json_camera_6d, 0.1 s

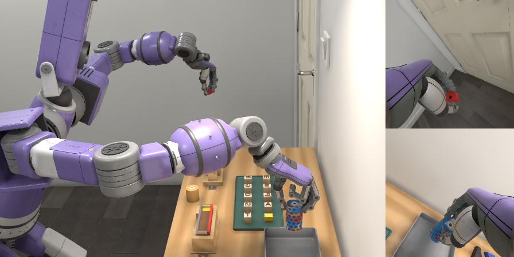R 238 179 1214, 7 92 40, 99 -1 -15, 30, tips 15 23 124, 24 68 126, 6 69 126, -10 42 56. L 59 -142 1919, 8 92 40, -54 37 -76, 19, tips 15 -29 124, 24 -63 125, 6 -63 126, -10 -43 56. Base. Camera 796, -8 -92 -39
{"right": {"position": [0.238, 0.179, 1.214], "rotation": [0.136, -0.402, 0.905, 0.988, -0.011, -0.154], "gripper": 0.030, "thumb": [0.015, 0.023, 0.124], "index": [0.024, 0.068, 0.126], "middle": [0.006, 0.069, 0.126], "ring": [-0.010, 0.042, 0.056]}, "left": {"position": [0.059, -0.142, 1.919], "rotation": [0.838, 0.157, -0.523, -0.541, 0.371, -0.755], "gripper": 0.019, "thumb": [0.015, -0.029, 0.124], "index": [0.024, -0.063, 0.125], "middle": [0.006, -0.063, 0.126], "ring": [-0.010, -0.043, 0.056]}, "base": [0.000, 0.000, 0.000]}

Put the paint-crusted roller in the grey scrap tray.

{"right": {"position": [0.241, 0.203, 1.217], "rotation": [0.136, -0.400, 0.906, 0.988, -0.015, -0.154], "gripper": 0.015, "thumb": [0.016, 0.039, 0.121], "index": [0.023, 0.062, 0.124], "middle": [0.006, 0.061, 0.123], "ring": [-0.010, 0.042, 0.057]}, "left": {"position": [0.060, -0.142, 1.919], "rotation": [0.838, 0.157, -0.523, -0.541, 0.371, -0.755], "gripper": 0.005, "thumb": [0.017, -0.045, 0.119], "index": [0.022, -0.054, 0.123], "middle": [0.006, -0.055, 0.123], "ring": [-0.010, -0.043, 0.056]}, "base": [0.000, 0.000, 0.000]}
